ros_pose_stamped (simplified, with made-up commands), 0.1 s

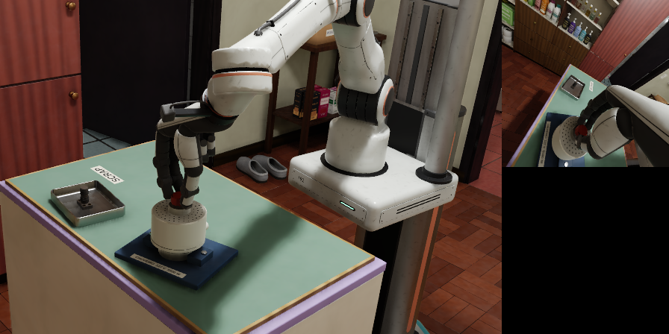R 665 124 144, 0 -1 -100, -8 -100 1, 20, tips 21 43 177, 34 84 178, 8 85 178, -15 61 80, -31 59 72. Base. Camera 1233 981 671, -59 -69 -42, -78 62 8
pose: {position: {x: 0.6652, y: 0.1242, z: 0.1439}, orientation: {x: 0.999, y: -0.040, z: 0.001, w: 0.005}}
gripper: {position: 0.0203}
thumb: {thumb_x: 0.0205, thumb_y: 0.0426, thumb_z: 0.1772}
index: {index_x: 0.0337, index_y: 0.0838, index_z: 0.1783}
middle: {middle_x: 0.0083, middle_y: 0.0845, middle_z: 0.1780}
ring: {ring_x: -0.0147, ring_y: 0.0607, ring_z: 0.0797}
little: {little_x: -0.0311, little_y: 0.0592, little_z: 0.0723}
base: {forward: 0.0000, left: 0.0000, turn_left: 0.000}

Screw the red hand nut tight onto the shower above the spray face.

pose: {position: {x: 0.6475, y: 0.1185, z: 0.1436}, orientation: {x: 1.000, y: 0.012, z: -0.002, w: 0.001}}
gripper: {position: 0.0216}
thumb: {thumb_x: 0.0203, thumb_y: 0.0423, thumb_z: 0.1768}
index: {index_x: 0.0335, index_y: 0.0846, index_z: 0.1781}
middle: {middle_x: 0.0082, middle_y: 0.0855, middle_z: 0.1778}
ring: {ring_x: -0.0143, ring_y: 0.0605, ring_z: 0.0791}
little: {little_x: -0.0301, little_y: 0.0589, little_z: 0.0731}
base: {forward: 0.0002, left: 0.0001, turn_left: 0.000}
